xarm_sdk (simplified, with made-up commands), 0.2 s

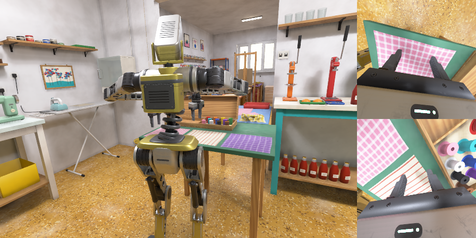R 397 -71 100, 13 3 -99, 80 -59 8, 53. L 365 233 56, 0 0 -100, 97 -23 0, 74. Base. Camera -854 -284 399, 94 26 -23, 26 -97 -5
right.set_servo_cartesian([397.3, -71.3, 99.7, 175.2, -5.8, 54.2])
right.set_gripper_position(411)
left.set_servo_cartesian([364.6, 232.9, 56.1, -179.8, -0.1, 76.8])
left.set_gripper_position(570)
base.move(0.0, 0.0, 0.0)

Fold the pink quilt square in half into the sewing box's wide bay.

right.set_servo_cartesian([381.0, -43.4, 96.8, 176.6, -3.6, 62.1])
right.set_gripper_position(434)
left.set_servo_cartesian([364.6, 232.9, 50.1, -179.9, -0.1, 76.8])
left.set_gripper_position(539)
base.move(-0.1, 0.0, 0.0)
